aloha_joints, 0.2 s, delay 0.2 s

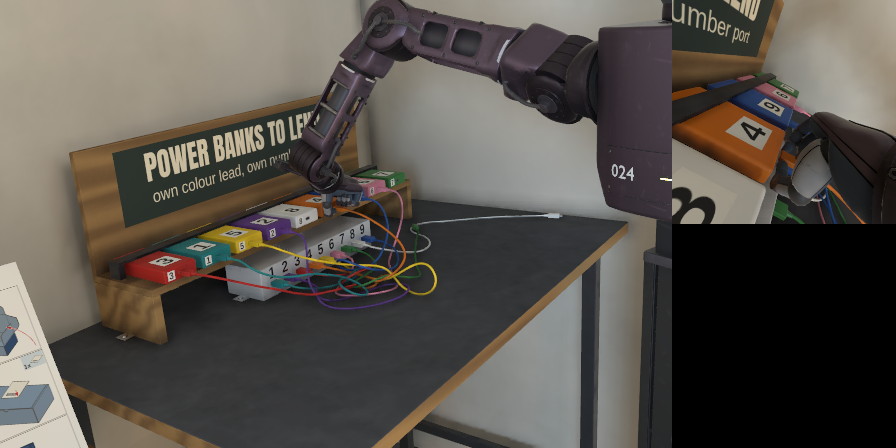R joints -32 114 -34 85 -93 68 -11, 167 -664 933, -10 -36 -93, -93 -31 21, 4, tips 14 27 89, 15 50 92, 5 38 53, -9 36 47, -18 35 43. Torso joints 692. Base. Camera 852 535 1322, -47 -83 -29, -85 51 -9
[-0.562, 1.986, -0.599, 1.476, -1.625, 1.179, -0.199, 0.05, 0.014, 0.027, 0.089, 0.015, 0.050, 0.092, 0.005, 0.038, 0.053, -0.009, 0.036, 0.047, -0.018, 0.035, 0.043, 0.692, 0.000, 0.000, 0.000]

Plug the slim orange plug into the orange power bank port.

[-0.534, 2.003, -0.635, 1.521, -1.623, 1.162, -0.172, 0.09, 0.014, 0.026, 0.090, 0.014, 0.054, 0.091, 0.005, 0.038, 0.057, -0.009, 0.034, 0.050, -0.018, 0.034, 0.046, 0.692, 0.000, 0.000, 0.000]
